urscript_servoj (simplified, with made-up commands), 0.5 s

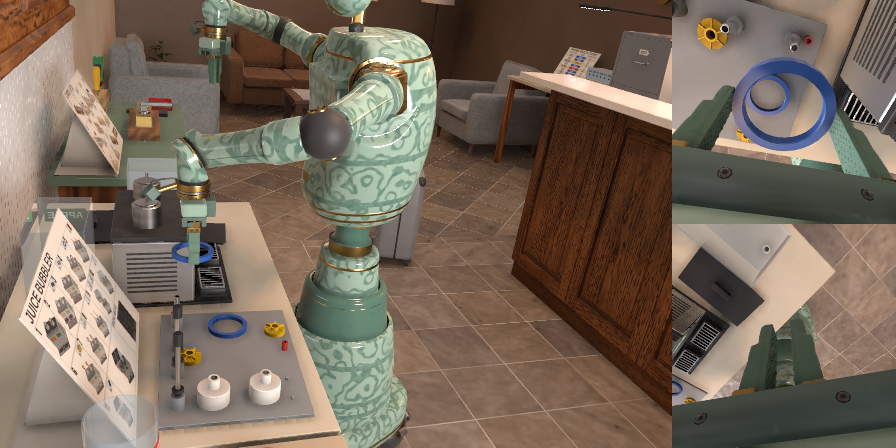R joints 122 80 -99 119 -123 129 -151, 360 -383 431, 0 0 -100, -57 -82 0, 14. L joints 87 57 -102 100 107 -86 69, 460 315 201, -1 0 -100, 0 -100 0, 85. Torso joints 374. Base. Camera 528 1486 762, -28 -88 -38, -96 26 10
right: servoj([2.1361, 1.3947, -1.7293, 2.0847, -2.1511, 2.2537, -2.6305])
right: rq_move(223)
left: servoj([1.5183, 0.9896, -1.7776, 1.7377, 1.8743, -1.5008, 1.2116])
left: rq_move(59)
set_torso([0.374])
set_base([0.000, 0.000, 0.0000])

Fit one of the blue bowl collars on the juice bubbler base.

right: servoj([2.1361, 1.3956, -1.7291, 2.0849, -2.1504, 2.2534, -2.6309])
left: servoj([1.6523, 0.7306, -1.7501, 1.6074, 2.0613, -1.6586, 1.3854])
left: rq_move(82)
set_base([0.000, 0.000, -0.0001])
